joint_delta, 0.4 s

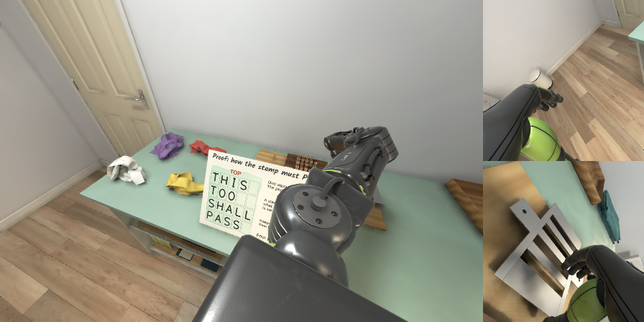R joints 91 110 -137 47 91 -85 101, -107 -735 44, -6 36 -93, -99 -17 0, 75, tips 15 2 125, 21 91 126, 4 91 125, -13 93 122, -27 91 109. L joints 90 52 -56 100 69 -97 40, 524 266 374, 0 0 -100, -100 0 0, 96, tips 15 12 123, 21 -106 124, 4 -106 125, -13 -107 122, -28 -104 102. Torso joints 455. Base. Head -60 40. Camera 62 -76 614, 38 -66 -65, -87 -50 0

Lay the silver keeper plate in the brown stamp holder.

R542490443481512512497500t499500500m500500500r500500500l500502500 B500500500 E501500
